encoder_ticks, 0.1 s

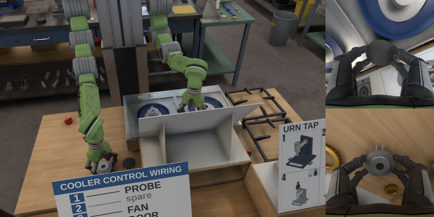R joints -6 47 15 24 147 105 23, 673 -139 24, 0 0 -100, -64 77 0, 57, tips 19 -36 146, 18 37 146, -18 36 146, -18 -36 146. L joints 9 0 73 38 124 144 -6, 549 268 131, 0 -1 -100, 51 86 0, 49, tips 19 32 146, 18 -33 147, -18 -32 147, -18 35 146. Torso joints 705. Base. Camera 1299 19 880, -74 12 -66, 16 99 -1
1984,2587,2222,2321,3722,3238,2306,57,19,-36,146,18,37,146,-18,36,146,-18,-36,146,2149,2051,2877,2480,3455,3685,1980,49,19,32,146,18,-33,147,-18,-32,147,-18,35,146,705,0,0,2048

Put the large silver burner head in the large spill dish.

1983,2580,2229,2325,3720,3244,2304,42,18,-19,143,18,11,140,-18,11,140,-18,-11,140,2149,2051,2879,2480,3454,3686,1979,34,18,16,142,18,-7,139,-18,-7,139,-18,8,139,705,0,0,2048
